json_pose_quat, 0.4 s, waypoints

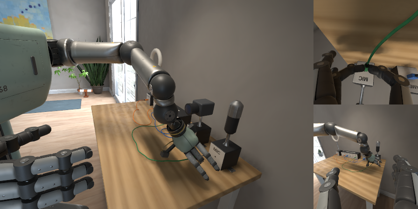R 421 -235 274, 57 82 -7, 82 -56 4, 126, tips 0 -75 145, 23 74 147, 0 74 147, -23 74 147. L 712 53 53, 56 16 -81, -41 91 -10, 5, tips 0 14 129, 23 -78 145, 0 -9 131, -23 -78 145. Base. Camera 581 -414 426, -6 93 -35, 99 9 6
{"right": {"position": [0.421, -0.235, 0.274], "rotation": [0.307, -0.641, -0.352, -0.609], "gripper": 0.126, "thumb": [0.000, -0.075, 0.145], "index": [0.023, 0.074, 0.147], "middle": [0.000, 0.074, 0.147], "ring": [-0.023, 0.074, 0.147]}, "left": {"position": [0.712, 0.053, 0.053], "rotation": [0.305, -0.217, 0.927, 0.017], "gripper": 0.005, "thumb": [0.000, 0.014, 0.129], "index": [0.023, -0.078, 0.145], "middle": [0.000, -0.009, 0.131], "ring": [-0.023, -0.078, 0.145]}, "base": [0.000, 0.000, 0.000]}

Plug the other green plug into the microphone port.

{"right": {"position": [0.421, -0.234, 0.274], "rotation": [0.306, -0.641, -0.352, -0.609]}, "left": {"position": [0.746, 0.065, 0.033], "rotation": [0.307, -0.266, 0.914, 0.030], "gripper": 0.000, "thumb": [0.000, -0.002, 0.117], "index": [0.023, -0.077, 0.146], "middle": [0.000, 0.016, 0.111], "ring": [-0.023, -0.076, 0.146]}}
